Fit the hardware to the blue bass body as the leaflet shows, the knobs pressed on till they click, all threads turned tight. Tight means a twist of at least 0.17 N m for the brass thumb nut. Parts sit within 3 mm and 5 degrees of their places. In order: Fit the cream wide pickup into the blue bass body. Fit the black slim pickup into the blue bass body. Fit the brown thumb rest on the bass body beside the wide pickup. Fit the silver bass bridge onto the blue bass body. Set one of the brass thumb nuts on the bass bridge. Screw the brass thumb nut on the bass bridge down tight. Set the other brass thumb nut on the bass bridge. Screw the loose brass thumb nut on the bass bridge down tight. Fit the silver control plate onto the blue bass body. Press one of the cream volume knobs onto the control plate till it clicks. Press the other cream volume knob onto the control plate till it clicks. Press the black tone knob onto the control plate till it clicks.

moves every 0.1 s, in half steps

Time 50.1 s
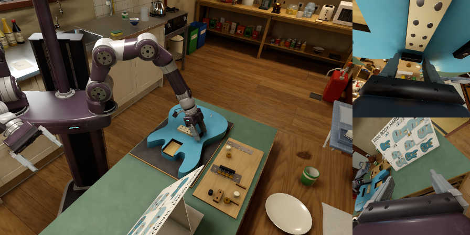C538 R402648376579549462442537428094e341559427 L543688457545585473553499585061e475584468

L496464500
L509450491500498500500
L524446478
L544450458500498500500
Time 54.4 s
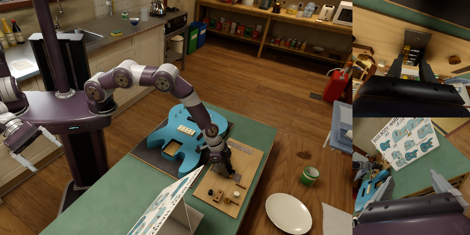C538 R402648376579549462442537428094e341559427 L570700413547585477545500589044e495602440

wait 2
L498474500
L498448500
L500422500
L497412506
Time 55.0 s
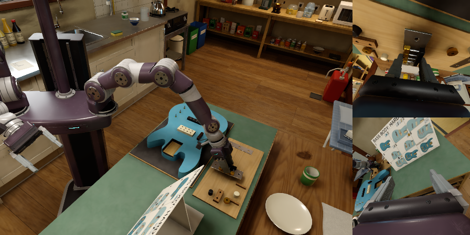C538 R402648375579549462442537428094e341559427 L570693413546585477545500589044e493595441

L493418532
L487436561498502500500
L482454589498504500500
L481466605
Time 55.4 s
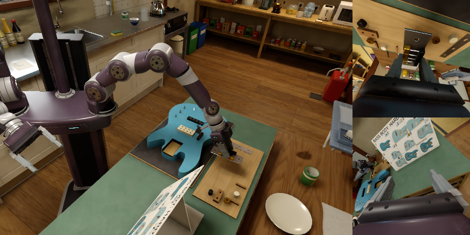C538 R402648375579549462442537428094e341559427 L568678424546585475547500588044e488584449

L478476611502502500500
L476480610502502500500
L476484612
L476486612500502500500
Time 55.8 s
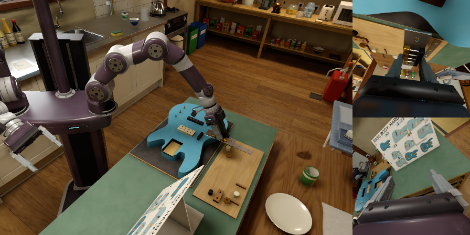C538 R402648376579549462442537428094e341559427 L563674447546585475548500588044e484579461

L476488610
L476490610
L478492612
L478494612500502500500
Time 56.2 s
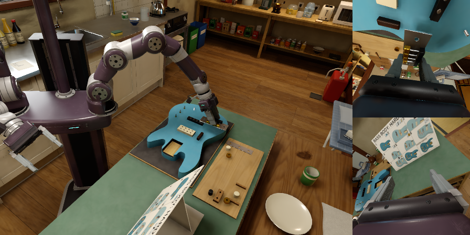C538 R402648376579549462442537428094e341559427 L558672471546585474549500587044e480578474

Re500500502 L478498611e497504560
L476500610
L476504608502502500500
L479510603
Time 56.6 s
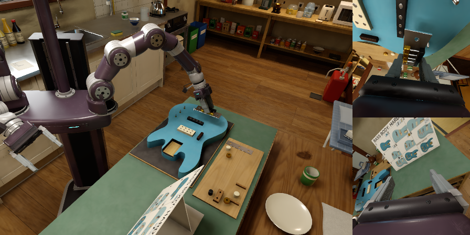C538 R402648376579549462442537427094e341559427 L554673494545585473551500586044e479580487

L483518583500502498500
L487524559500502498500
L493528532
L495528510502500500500
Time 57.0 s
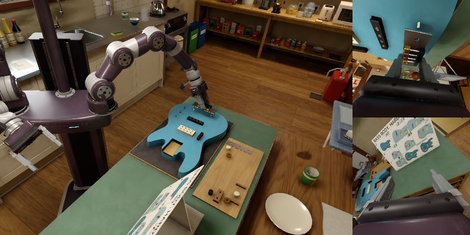C538 R402648376579549462442537427094e341559427 L551679508545585473552500585044e479586495

L496516500
hold
hold
hold
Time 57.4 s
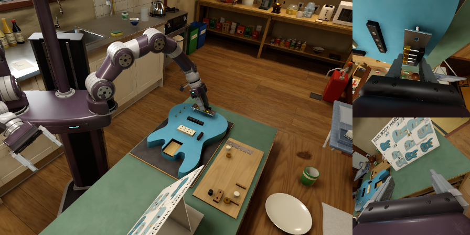C538 R402648376579549462442537428094e341559427 L551681508545585473552499585044e480587496

hold
hold
L498496496
hold
L498496498
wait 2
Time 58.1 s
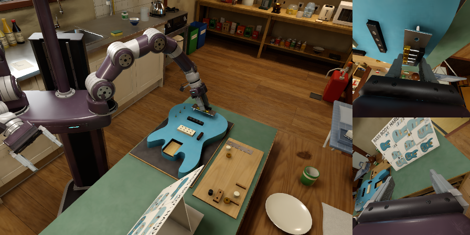C538 R402648376579549462442537428094e341559427 L551681508545585473552500585044e480587495

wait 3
L496498500
L494502501
L494506501
L496506502
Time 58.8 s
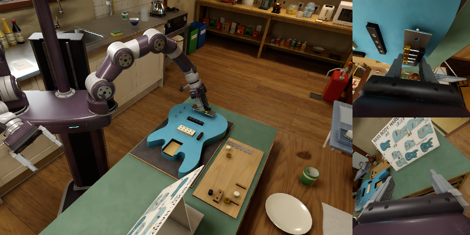C538 R402648376579549462442537428094e341559427 L550682508545585473552500585044e480588496

L498506500
L498508498
L496508498
L498506498
